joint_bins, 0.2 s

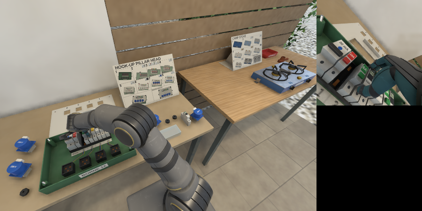R joints -27 37 12 87 -51 35 71, 539 286 72, 0 1 -100, 100 1 0, 39, tips 13 12 104, 17 63 105, 4 64 105. Torso joints 507. Base. Camera 12 124 662, 65 -30 -70, -43 -90 0

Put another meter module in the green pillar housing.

127 129 127 128 127 127 129 78 128 128 128 128 128 128 128 128 128 128 128 128 128
